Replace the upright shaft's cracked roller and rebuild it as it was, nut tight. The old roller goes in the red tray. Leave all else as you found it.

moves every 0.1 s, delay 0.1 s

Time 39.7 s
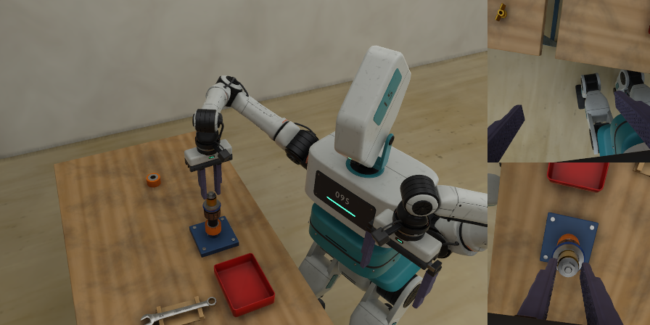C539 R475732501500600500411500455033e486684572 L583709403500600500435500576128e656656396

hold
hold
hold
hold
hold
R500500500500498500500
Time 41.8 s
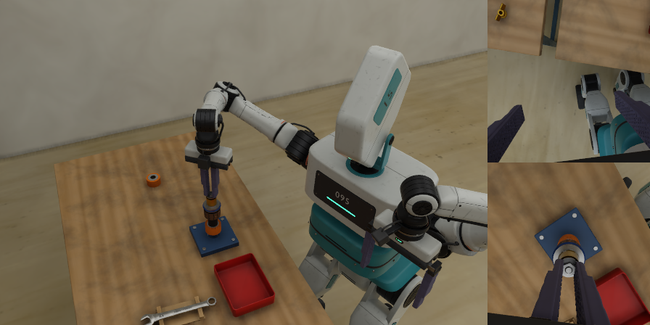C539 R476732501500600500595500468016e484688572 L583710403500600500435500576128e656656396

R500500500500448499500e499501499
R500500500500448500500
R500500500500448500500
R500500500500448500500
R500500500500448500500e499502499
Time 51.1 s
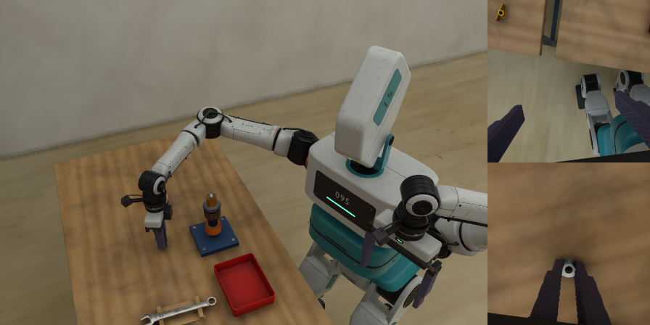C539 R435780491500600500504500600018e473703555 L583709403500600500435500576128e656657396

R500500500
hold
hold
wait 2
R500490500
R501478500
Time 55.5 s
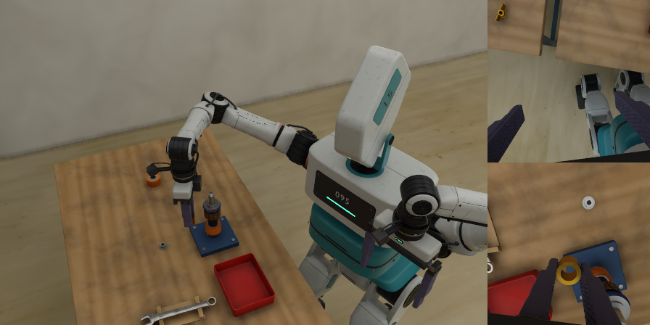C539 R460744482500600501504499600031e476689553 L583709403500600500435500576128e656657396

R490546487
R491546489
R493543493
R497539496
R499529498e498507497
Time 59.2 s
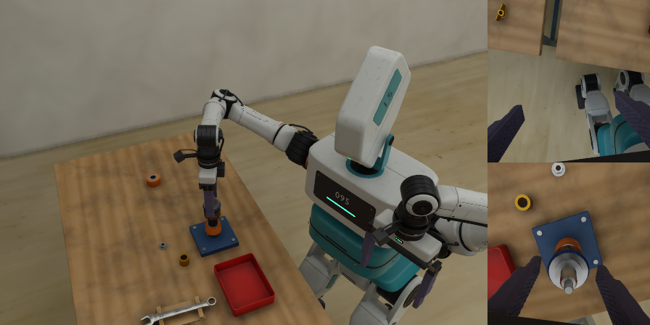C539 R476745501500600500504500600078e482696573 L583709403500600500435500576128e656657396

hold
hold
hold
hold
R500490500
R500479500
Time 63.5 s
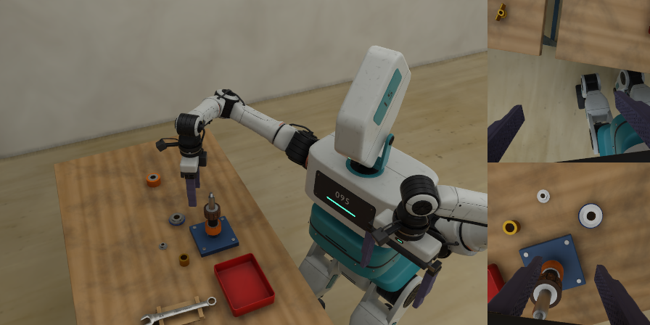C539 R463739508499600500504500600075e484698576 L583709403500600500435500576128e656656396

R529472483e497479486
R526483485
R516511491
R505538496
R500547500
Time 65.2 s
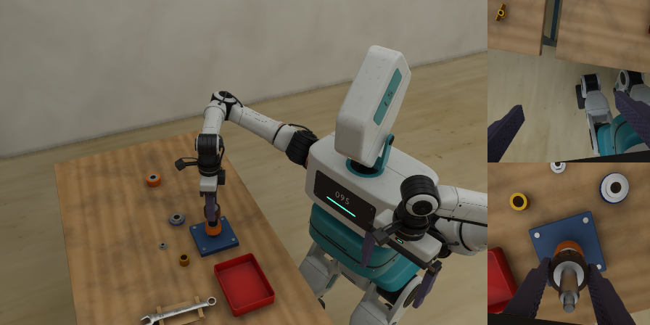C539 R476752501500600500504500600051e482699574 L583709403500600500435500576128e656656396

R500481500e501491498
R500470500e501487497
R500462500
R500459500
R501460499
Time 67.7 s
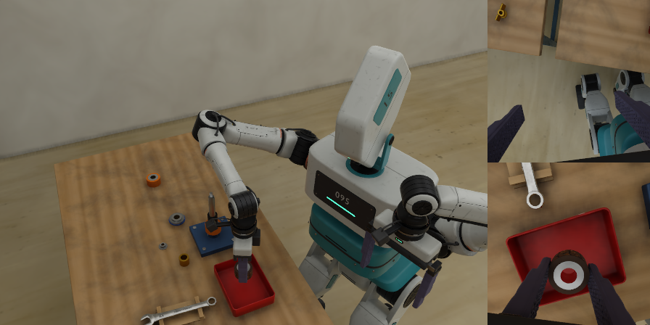C539 R501763452500600500504500600051e475685522 L583709403500600500435500576128e656656396

R500508500
R500517500
R500526500e498509495
R500531500e497511496
R500526500e498510495
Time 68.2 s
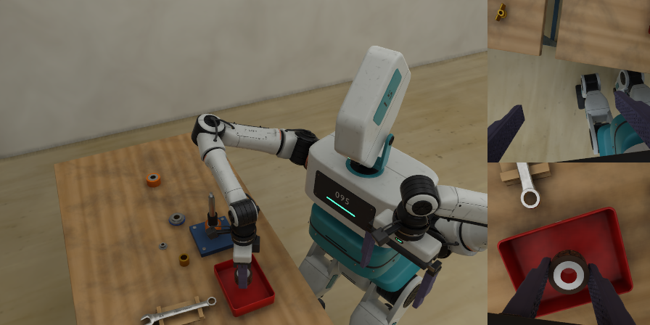C539 R500772452500600500504500600051e474688520 L583710403500600500435500576128e656657396

R500517500499500500515
R501508500
R500503500500500500500
hold
hold
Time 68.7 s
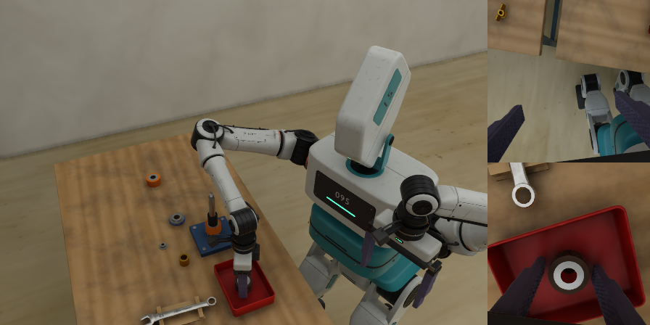C539 R500779452500600500504500600066e473691519 L583709403500600500435500576128e656657396

hold
hold
R500500500
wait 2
R500490500
R500479500
R499465501
R497455504500500500510
R491454513
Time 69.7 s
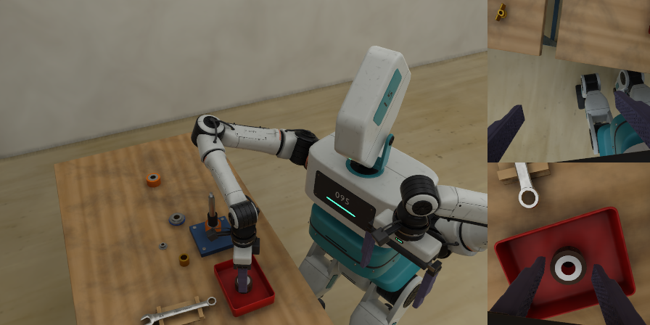C539 R500770452500600500504500600066e474687521 L583709403500600500435500576128e656657396

R484458522e503485530
R480462529e503489536
R478465532e503495538
R476467533e504498535
R476466532e505499532
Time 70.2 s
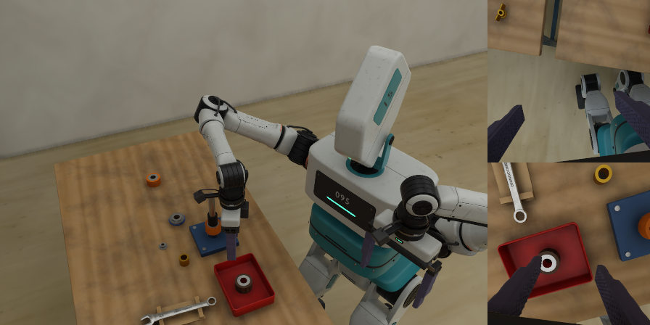C539 R491747464500600499504501600076e476681539 L583710403500600500435500576128e656657396

R477466532e506499529
R476467533e507500526
R475469535e507502525
R473474536e506504524
R471483539e506508525
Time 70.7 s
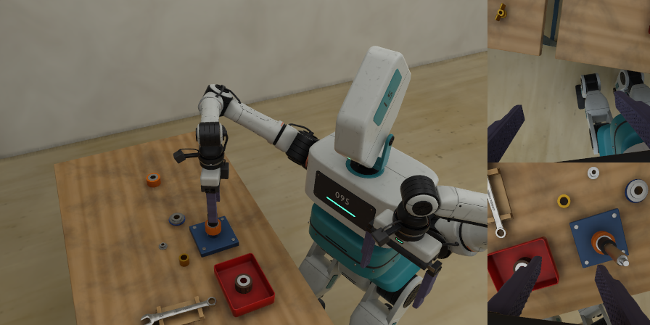C539 R478728483500600499504501600076e479682556 L583710403500600500435500576128e656657396

R470492541
R470500542
R469507542
R470515540
R471521539
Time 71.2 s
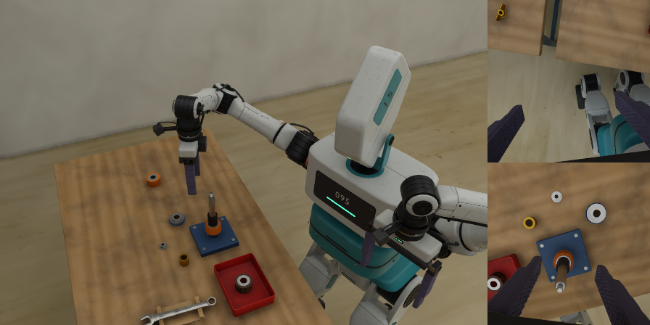C539 R461725505500600499504501600076e482690570 L583709403500600500435500576128e656657396

R472524539
R472524538
R472524537
R473525538
R473525538
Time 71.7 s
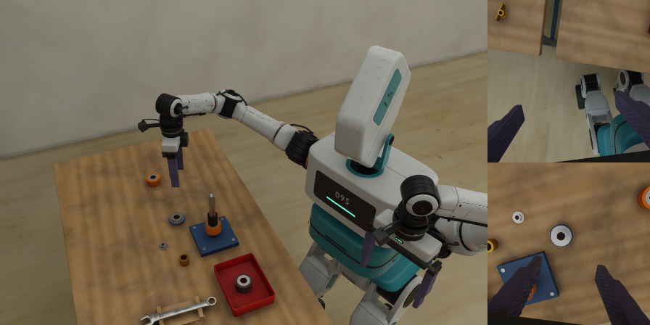C539 R446737527500600499504501600076e487702581 L583709403500600500435500576128e656657396

R472524537
R472524538
R472524538
R473524537
R473524537
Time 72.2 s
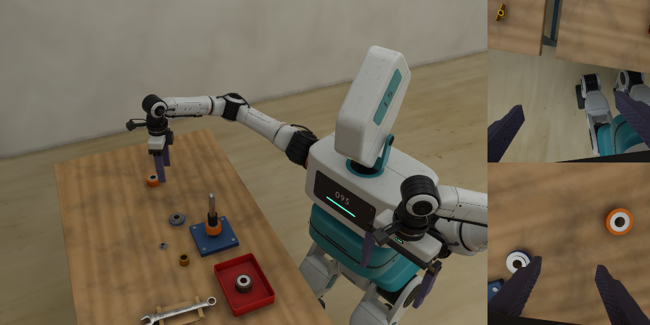C539 R432750546501600499504501600076e490708586 L583709403500600500435500576128e656657396

R473523537
R474522534
R480516525
R486510516e496495494
R493505507
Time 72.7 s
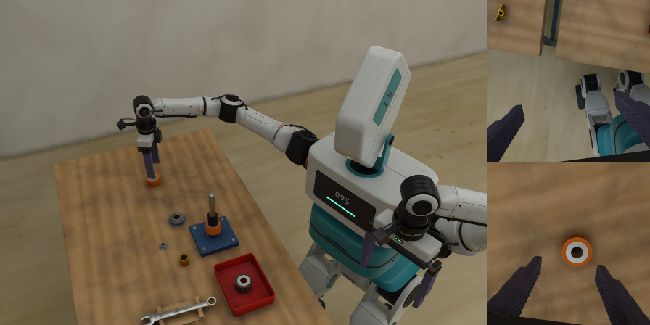C539 R418762566501600499504501600076e489708584 L583709403500600500435500576128e656657396

hold
hold
hold
hold
hold
R499499499
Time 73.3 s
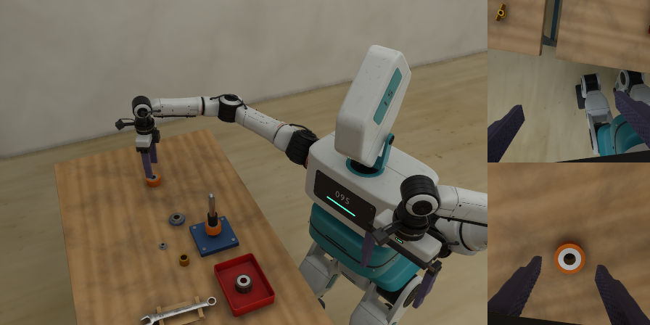C539 R415764569500600500504500600076e488707584 L583709403500600500435500576128e656656396

hold
R500500499
hold
hold
R500508501
R500517502
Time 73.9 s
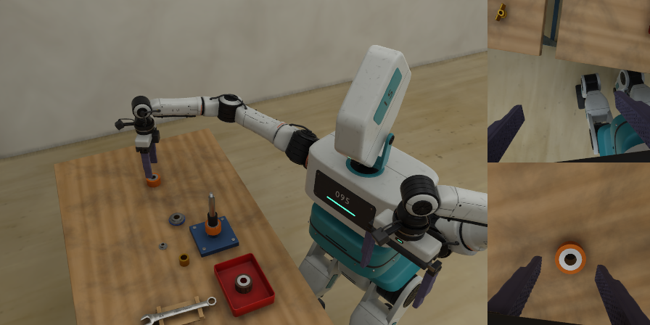C539 R415764568500600500504500600076e488707584 L583709403500600500435500576128e656656396

R500527502
R499531501
R500526500
R500517500500500500466
R500508500
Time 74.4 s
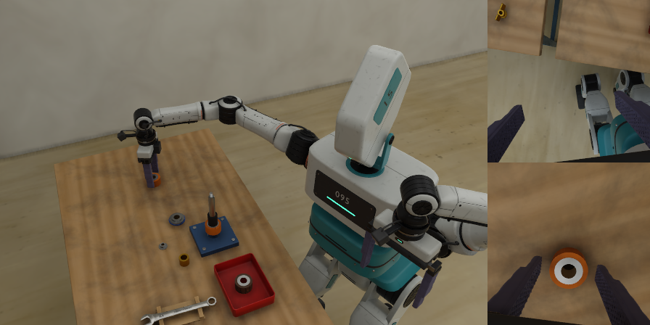C539 R415777569500600500504500600076e489709584 L583709403500600500435500576128e656656396

R500503500
hold
hold
hold
hold
R500491500
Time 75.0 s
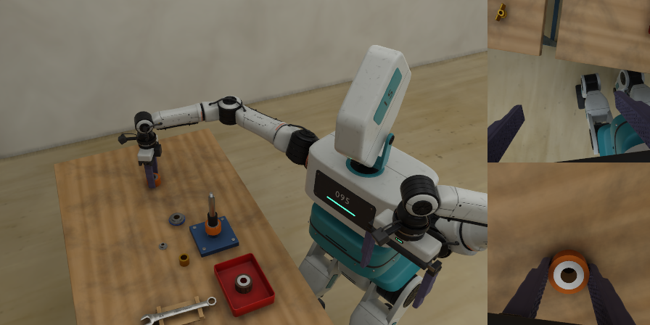C539 R415780569500600500504500600051e488709584 L583709403500600500435500576128e656656396

R500480499
R502467497
R505458494
R514460485
R522467475
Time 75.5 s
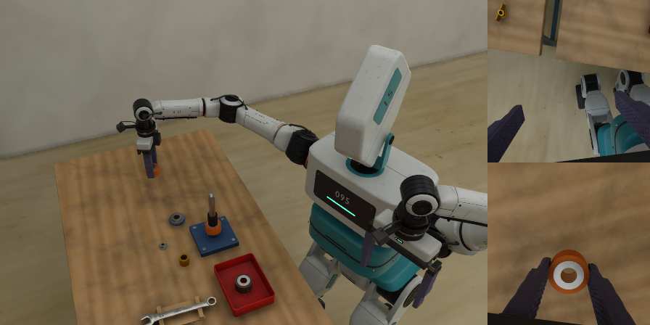C539 R417764567499600500504500600051e489708585 L583709403500600500435500576128e656656396

R527472469
R529474466
R530475466
R530475466
R530476466
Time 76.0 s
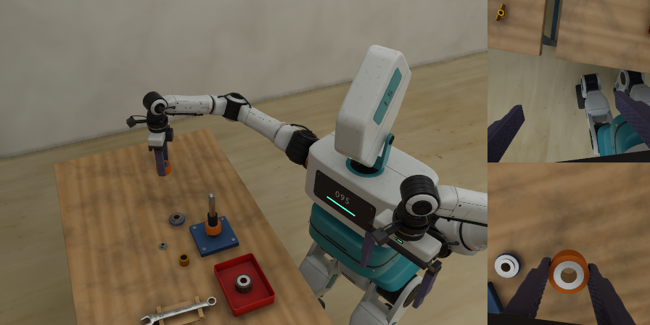C539 R432749550499600501504499600051e492708587 L583709403500600500435500576128e656656396

R529476466
R525479470e496491493
R521483475e497488494
R519485477e499483495
R522482474e499477494
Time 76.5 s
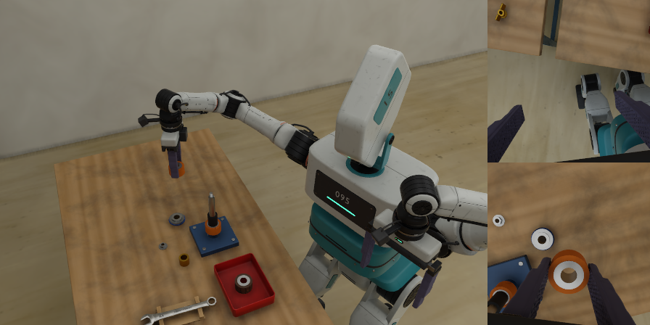C539 R446737534499600500504500600051e490704585 L583710403500600500435500576128e656656396

R527475469
R530474466
R530477466
R530480465
R532484463e498473483
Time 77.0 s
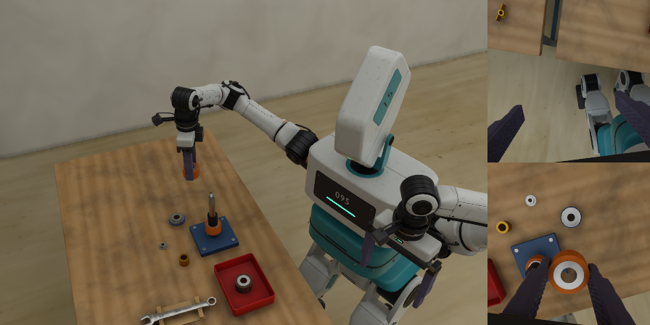C539 R459726519499600501504499600051e488692580 L583709403500600500435500576128e656656396

R532492463e498475482
R530500465e497481483
R520509476e497492490
R509514489e498501498
R502511497
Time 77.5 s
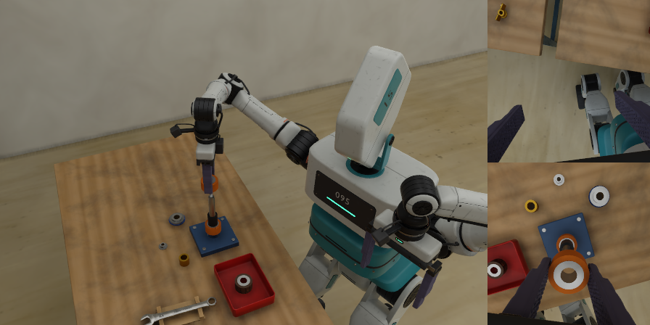C539 R475725501499600501504499600051e487681571 L583710403500600500435500576128e656656396

R500504499
hold
hold
R500508500
R500515500
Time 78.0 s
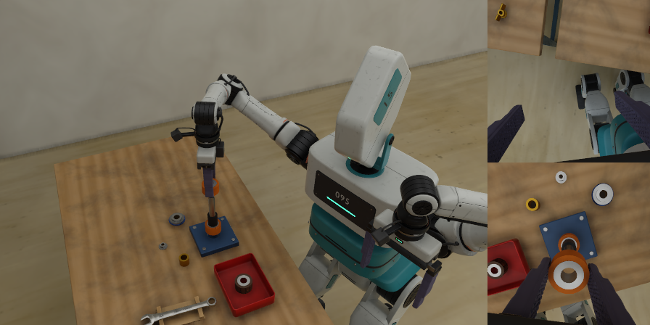C539 R476727500500600500504500600051e487681571 L583709403500600500435500576128e656656396

R500516500
R500516500
R500521500
R500528500
R500533500
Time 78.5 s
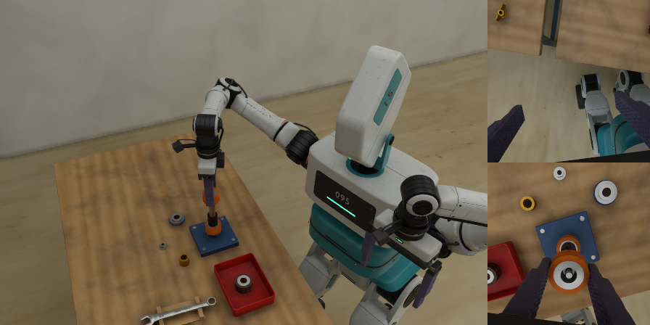C539 R476736501500600501504499600051e485686573 L583709403500600500435500576128e656656396

R500532500e499510504
R500526500e500506503
R500518500500500500519
R500510500
hold
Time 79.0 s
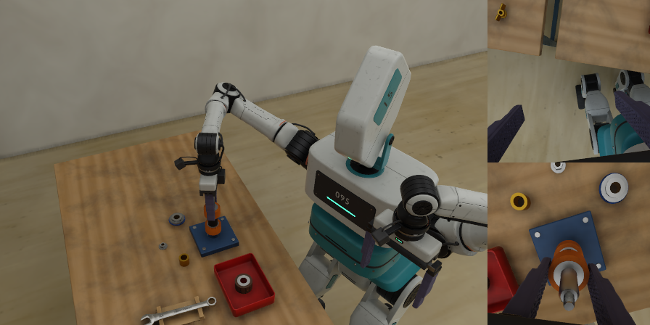C539 R476751501500600500504500600051e485691575 L583709403500600500435500576128e656656396

hold
hold
hold
R500500500
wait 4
R500500501
hold
hold
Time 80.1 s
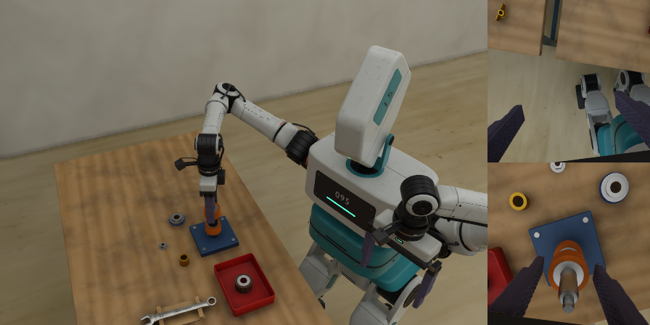C539 R476752501500600500504500600070e485692575 L583709403500600500435500576128e656656396

hold
R500491500
R500480500
R500469500
R500462500
R500459500e504481494
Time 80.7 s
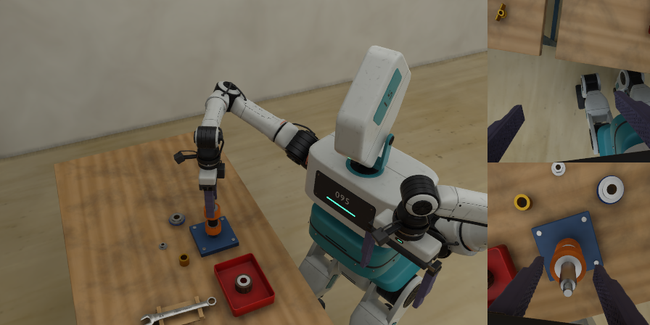C539 R476746501500600500504500600070e485689574 L583709403500600500435500576128e656656396

R499461501500500500510
R491478505
R481500511
R474520515
R471533516
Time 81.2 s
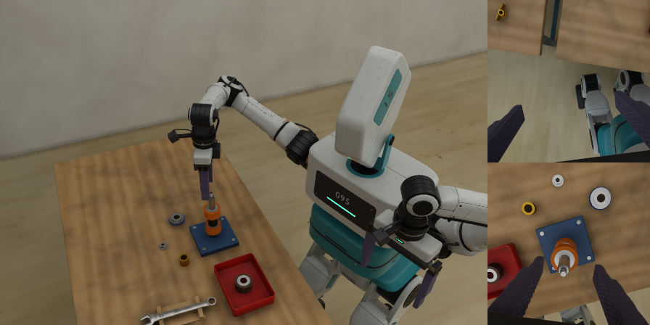C539 R471730503500600500504500600070e486685574 L583709403500600500435500576128e656657396

R471539516
R471540517
R471539517
R472538516
R473537516
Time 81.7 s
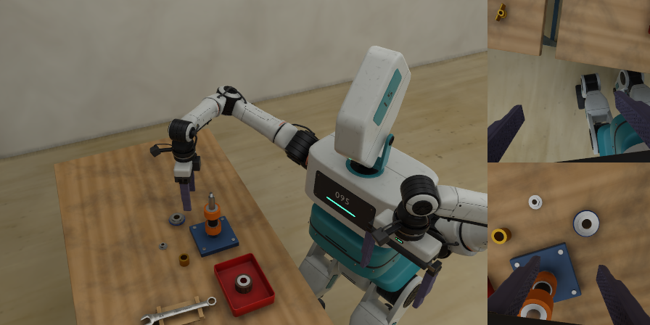C539 R455750512501600500504500600080e486697579 L583709403500600500435500576128e656657396

R474534515
R480526511
R488517507
R494508504
hold
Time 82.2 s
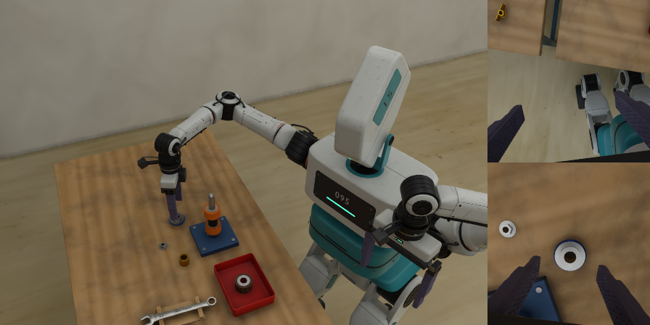C539 R443766519501600500504500600080e486703581 L583709403500600500435500576128e656657396

hold
hold
hold
R500507499
R500515499
R500523500e499510501
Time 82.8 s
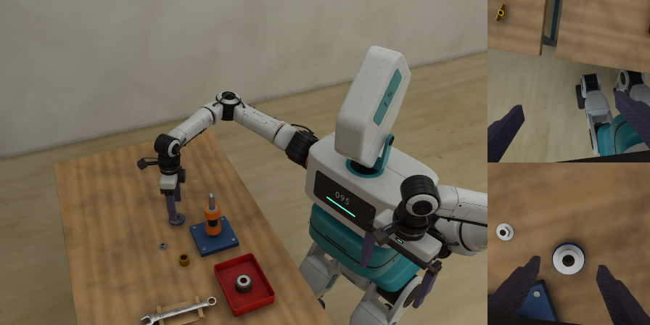C539 R443768519500600500504500600080e486703581 L583709403500600500435500576128e656657396

R500526500
R500522500
R500514500500499500466
R500508500
hold
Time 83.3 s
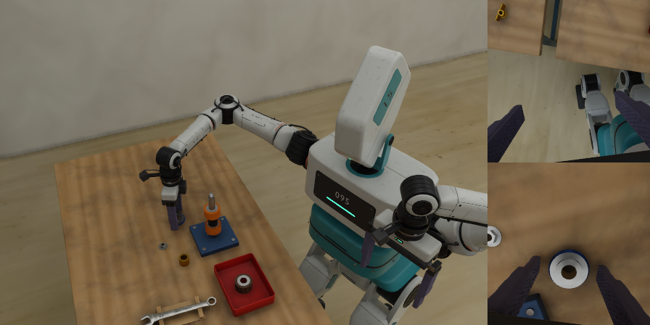C539 R443779519500600500504500600080e486706581 L583709403500600500435500576128e656657396

hold
R500500500
hold
hold
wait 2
R500490500
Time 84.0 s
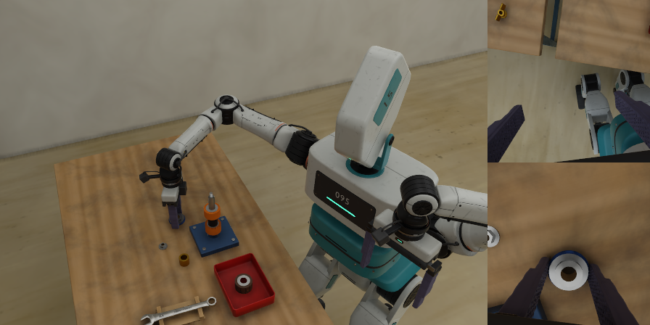C539 R443780519500600500503500600056e486706580 L583709403500600500435500576128e656657396

R501478500
R502463498
R504452497
R510448494
R516450491
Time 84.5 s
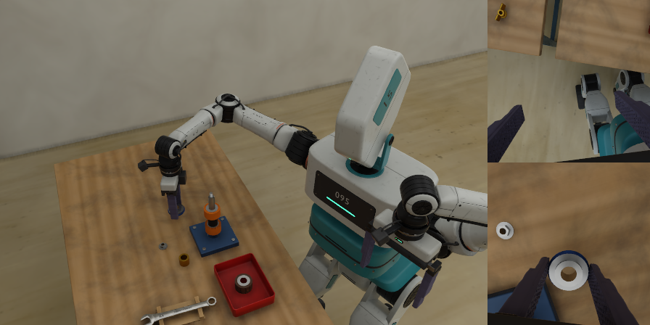C539 R444765519500600500503500600056e486704581 L583709403500600500435500576128e656657396

R520451488
R521451487e498482493
R521452488e498478491
R522453488
R527457484
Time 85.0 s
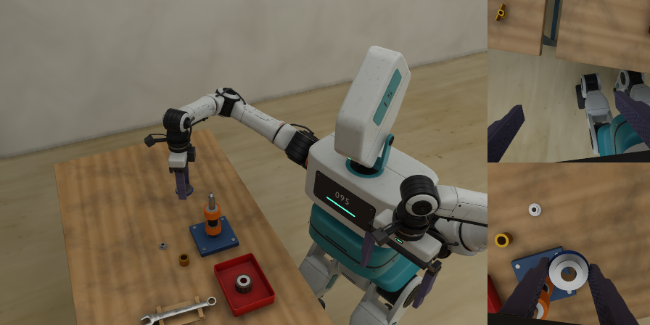C539 R454738513500600500503500600056e485696577 L583709403500600500435500576128e656656396

R532464481
R537479478
R538495478e500487491
R526507485e501494497
R512514493
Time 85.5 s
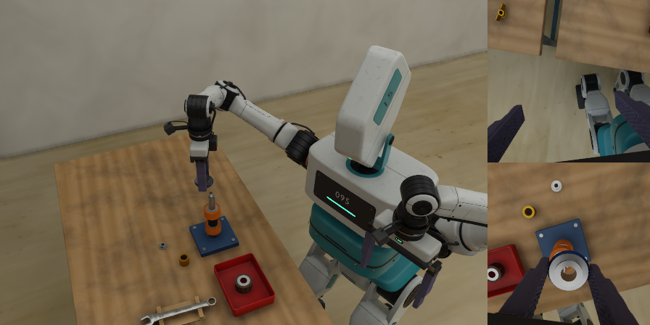C539 R472723502499600501503500600056e484686570 L583710403500600500435500576128e656657396

R503511498
hold
R500500500
hold
R500501500
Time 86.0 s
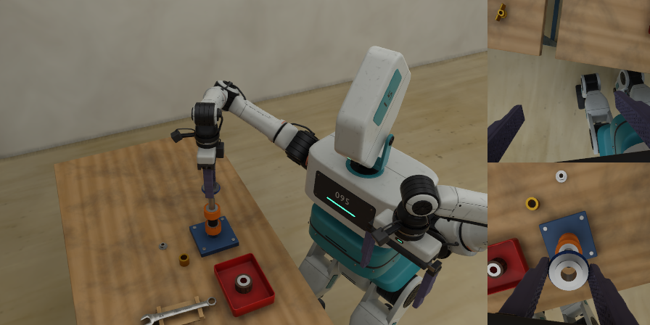C539 R476727501500600500503500600056e484687570 L583709403500600500435500576128e656657396

R500507500
R500514500
R499516500
R500516500
R500521500
